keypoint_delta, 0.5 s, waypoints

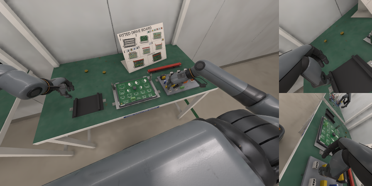R 227 523 401, -6 98 17, -100 -5 -4, 14, tips 17 25 124, 25 67 125, 6 44 75, -13 40 67. L -387 429 291, 0 100 0, 31 0 -95, 35, tips 17 -21 124, 26 -72 125, 6 -72 125, -13 -40 66. Base. Head -21 56. Camera 579, 0 83 56, 100 0 0

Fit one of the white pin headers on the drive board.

R500537502496499501505500500t500500500i500500500m500500500r500500500 L500500500t500499500i500501500m500501500r500500500 B500500500 E500500
